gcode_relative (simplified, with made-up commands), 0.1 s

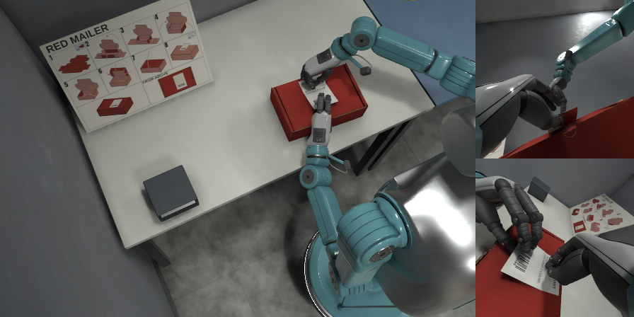R 538 48 869, -8 4 -100, 32 95 1, 0, tips 13 42 122, 23 49 125, 3 48 123. L 462 55 890, 75 -56 -35, -40 3 -91, 18, tips 13 -28 125, 21 -61 125, 5 -61 125. Base. Camera 10 547 2122, 31 -15 -94, -43 -90 0

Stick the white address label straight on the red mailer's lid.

T2 G91 G1 X-4.6 Y0.1 Z0.1 A0.0 B0.0 C0.0 S14.2
T2 M100 (thumb) 0.9 -1.0 -0.1
